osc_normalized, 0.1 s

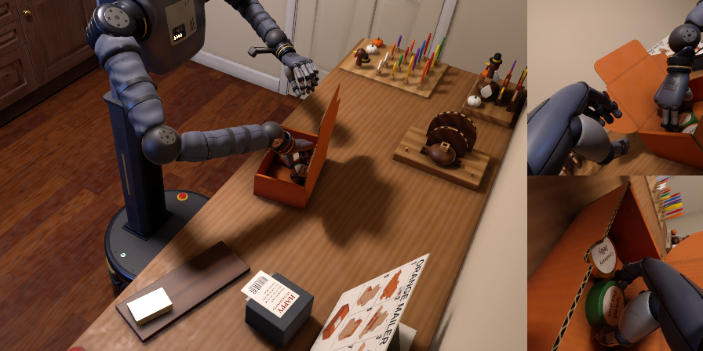R 544 7 25, 42 3 -91, -7 100 0, 66, tips 16 4 125, 24 85 125, 6 84 126, -10 43 56, -22 42 51. L 434 179 172, 59 -39 -71, -59 39 -71, 30, tips 15 -24 124, 21 -69 125, 4 -69 125, -12 -70 122, -27 -72 109. Base. Camera 999 -1115 1118, -34 65 -68, 86 51 6

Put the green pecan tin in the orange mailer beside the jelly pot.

[0.000, 0.000, 0.000, 0.000, 0.000, 0.000, -0.49, 0.000, -0.011, 0.000, 0.001, 0.010, 0.001, 0.000, 0.009, 0.001, 0.000, 0.000, 0.000, 0.000, 0.000, 0.000, 0.000, 0.000, 0.000, 0.000, 0.000, 0.000, 0.37, 0.000, 0.000, 0.000, 0.000, 0.000, 0.000, 0.000, 0.000, 0.000, 0.000, 0.000, 0.000, 0.000, 0.000, 0.000, 0.000, 0.000, 0.000]
